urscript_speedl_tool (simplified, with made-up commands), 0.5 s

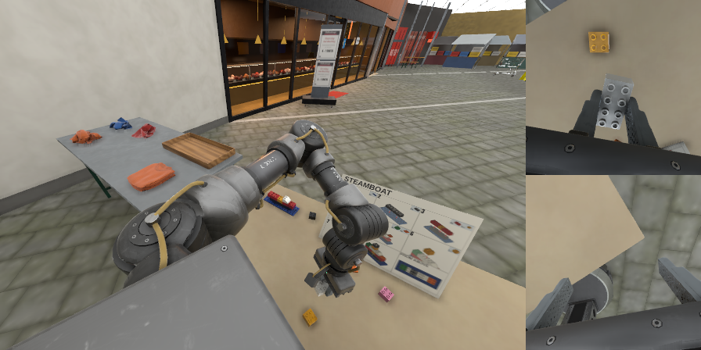R 584 531 -179, 0 100 0, 55 0 -83, 110. L 189 584 235, 0 100 0, -30 0 96, 31. Base. Head 56 36. Camera 693, 0 59 81, 100 0 0

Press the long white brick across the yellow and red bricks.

right: speedl(in_tool([0.000, 0.000, 0.000, 0.00, 0.00, 0.00]), a=5)
right: rq_move(0)
left: speedl(in_tool([-0.008, 0.089, -0.002, 0.00, 0.00, 0.18]), a=5)
left: rq_move(205)
set_base([0.000, 0.000, 0.000])
set_head([0.00, 0.00])
